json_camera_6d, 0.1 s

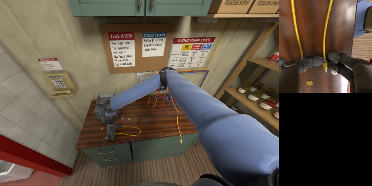R -244 372 842, -14 76 64, -1 64 -77, 11, tips 0 -17 158, 15 16 159, -15 16 160. Base. Camera 1736, 0 -76 -65
{"arm": {"position": [-0.244, 0.372, 0.842], "rotation": [0.990, 0.117, 0.079, -0.015, 0.641, -0.767], "gripper": 0.011, "thumb": [0.000, -0.017, 0.158], "index": [0.015, 0.016, 0.159], "middle": [-0.015, 0.016, 0.160]}, "base": [0.000, 0.000, 0.000]}

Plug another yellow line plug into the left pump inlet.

{"arm": {"position": [-0.244, 0.372, 0.842], "rotation": [0.990, 0.117, 0.079, -0.015, 0.642, -0.767], "gripper": 0.006, "thumb": [0.000, -0.017, 0.158], "index": [0.015, 0.012, 0.160], "middle": [-0.015, 0.013, 0.160]}, "base": [0.000, 0.000, 0.000]}
